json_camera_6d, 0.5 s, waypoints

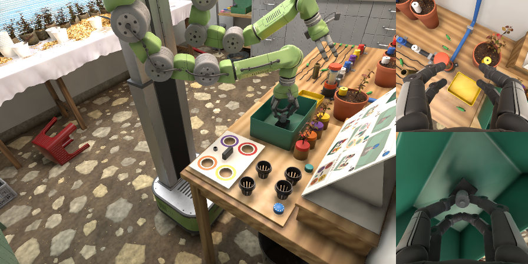R 363 -78 1040, 11 77 63, -99 8 8, 17, tips 18 -15 145, 18 18 145, -18 5 141, -18 -4 141. L 563 -342 1042, 62 68 39, -23 63 -74, 61, tips 19 39 147, 18 -39 147, -18 -39 147, -18 39 147. Base. Camera 707, -11 -77 -63
{"right": {"position": [0.363, -0.078, 1.040], "rotation": [-0.014, 0.630, -0.776, -0.994, 0.077, 0.081], "gripper": 0.017, "thumb": [0.018, -0.015, 0.145], "index": [0.018, 0.018, 0.145], "middle": [-0.018, 0.005, 0.141], "ring": [-0.018, -0.004, 0.141]}, "left": {"position": [0.563, -0.342, 1.042], "rotation": [0.753, -0.365, -0.548, -0.232, 0.632, -0.740], "gripper": 0.061, "thumb": [0.019, 0.039, 0.147], "index": [0.018, -0.039, 0.147], "middle": [-0.018, -0.039, 0.147], "ring": [-0.018, 0.039, 0.147]}, "base": [0.000, 0.000, 0.000]}

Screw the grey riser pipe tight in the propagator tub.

{"right": {"position": [0.379, -0.070, 1.032], "rotation": [-0.918, 0.322, -0.231, -0.379, -0.547, 0.747], "gripper": 0.002, "thumb": [0.018, 0.021, 0.121], "index": [0.018, -0.033, 0.106], "middle": [-0.018, -0.032, 0.111], "ring": [-0.018, 0.032, 0.111]}, "left": {"position": [0.564, -0.342, 1.042], "rotation": [0.753, -0.364, -0.547, -0.232, 0.631, -0.740], "gripper": 0.061, "thumb": [0.019, 0.038, 0.147], "index": [0.018, -0.039, 0.147], "middle": [-0.018, -0.039, 0.147], "ring": [-0.018, 0.039, 0.147]}, "base": [0.000, 0.000, 0.000]}
